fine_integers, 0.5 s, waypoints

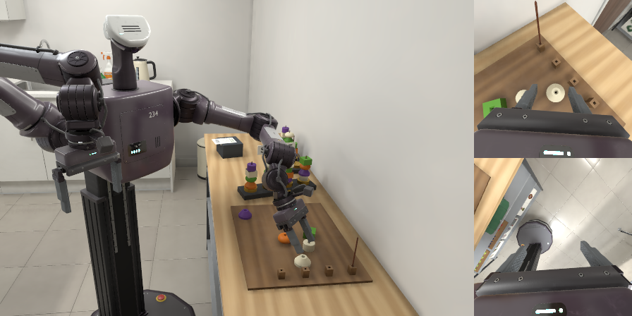R 332 -295 317, 0 0 -100, 0 -100 0, 110. L 624 178 73, 57 2 -82, 2 -100 0, 62. Base. Camera 994 -640 702, -57 73 -38, 78 62 3
33211,-29492,31746,-31398,3,31,11000,62417,17838,7337,-29876,-297,-9354,6235,0,0,0

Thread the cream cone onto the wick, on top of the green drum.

33168,-29452,31766,-31404,4,17,11000,62839,16936,7138,-29943,-83,-9422,6235,-7,7,-1
